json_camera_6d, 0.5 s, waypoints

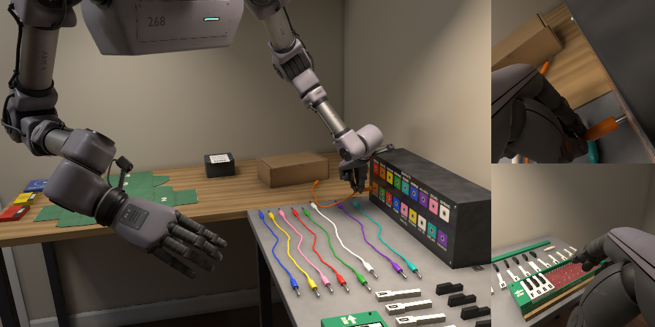R -84 137 749, 62 59 52, 66 -3 -75, 96, tips 15 -12 123, 26 105 124, 5 106 125, -16 106 122, -40 102 103. L 375 81 1472, 14 94 31, 26 27 -93, 0, tips 15 -35 125, 21 -50 126, 5 -48 126, -11 -40 64, -27 -38 58. Base. Camera 596, -6 -95 -29
{"right": {"position": [-0.084, 0.137, 0.749], "rotation": [0.423, -0.810, 0.406, 0.662, -0.030, -0.749], "gripper": 0.096, "thumb": [0.015, -0.012, 0.123], "index": [0.026, 0.105, 0.124], "middle": [0.005, 0.106, 0.125], "ring": [-0.016, 0.106, 0.122], "little": [-0.040, 0.102, 0.103]}, "left": {"position": [0.375, 0.081, 1.472], "rotation": [0.955, -0.213, 0.206, 0.260, 0.268, -0.928], "gripper": 0.000, "thumb": [0.015, -0.035, 0.125], "index": [0.021, -0.050, 0.126], "middle": [0.005, -0.048, 0.126], "ring": [-0.011, -0.040, 0.064], "little": [-0.027, -0.038, 0.058]}, "base": [0.000, 0.000, 0.000]}

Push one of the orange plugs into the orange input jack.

{"right": {"position": [-0.084, 0.137, 0.748], "rotation": [0.423, -0.810, 0.406, 0.662, -0.030, -0.749], "gripper": 0.096, "thumb": [0.015, -0.012, 0.123], "index": [0.026, 0.105, 0.124], "middle": [0.005, 0.106, 0.125], "ring": [-0.016, 0.106, 0.122], "little": [-0.040, 0.102, 0.103]}, "left": {"position": [0.376, 0.081, 1.471], "rotation": [0.955, -0.214, 0.207, 0.261, 0.266, -0.928], "gripper": 0.000, "thumb": [0.019, -0.074, 0.106], "index": [0.019, -0.030, 0.116], "middle": [0.005, -0.029, 0.114], "ring": [-0.011, -0.040, 0.060], "little": [-0.027, -0.038, 0.054]}, "base": [0.000, 0.000, 0.000]}
